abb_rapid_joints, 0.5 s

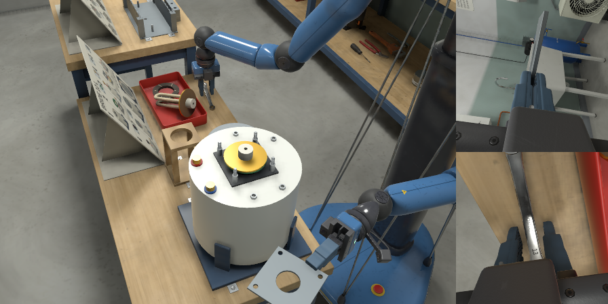R joints 63 25 67 0 -91 -136, 309 -662 712, 0 0 -100, 96 -29 0, 28. L joints -12 -16 111 -78 -25 -13, 547 209 914, 98 21 0, 0 0 -100, 5. Torso joints 617. Base. Camera 955 526 1691, -38 -61 -69, -85 52 1
T_ROB_R: MoveAbsJ [62.8,24.5,66.6,-0.1,-91.0,-135.7], vmax, fine, tool0;
T_ROB_R: g_MoveTo 28.2;
T_ROB_L: MoveAbsJ [-12.3,-16.0,111.4,-77.9,-25.1,-13.5], vmax, fine, tool0;
T_ROB_L: g_MoveTo 4.7;
Set_torso [616.8];
Set_base [0.0,0.0,0.0];

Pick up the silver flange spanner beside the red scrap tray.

T_ROB_R: MoveAbsJ [62.8,24.6,66.0,-0.3,-90.7,-135.6], vmax, fine, tool0;
T_ROB_R: g_MoveTo 0.1;
T_ROB_L: MoveAbsJ [-12.4,-16.0,111.4,-79.5,-25.1,-12.0], vmax, fine, tool0;
T_ROB_L: g_MoveTo 0.0;
